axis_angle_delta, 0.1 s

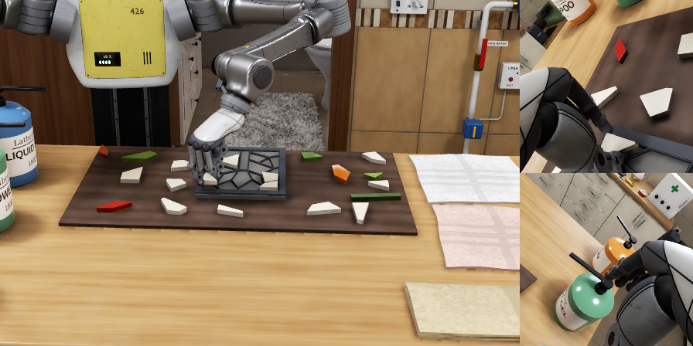R 614 -239 321, 0 0 -100, 100 0 0, 104, tips 9 -10 133, 25 112 135, 7 113 135, -11 113 131. L 694 179 50, 0 0 -100, -60 80 0, 11, tips 15 -31 134, 17 -69 135, 7 -49 68, -11 -46 61. Base. Camera 2103 89 733, -89 13 -43, 13 99 1

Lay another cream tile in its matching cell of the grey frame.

right position: 0.0 0.0 0.0
left position: 0.0 0.1 -0.5; gripper: 0.0; thumb: 0.0 -0.3 -0.1; index: 0.0 0.3 -0.1; middle: 0.0 0.0 0.0; ring: 0.0 0.0 0.0
base: 0.0 0.0 0.0
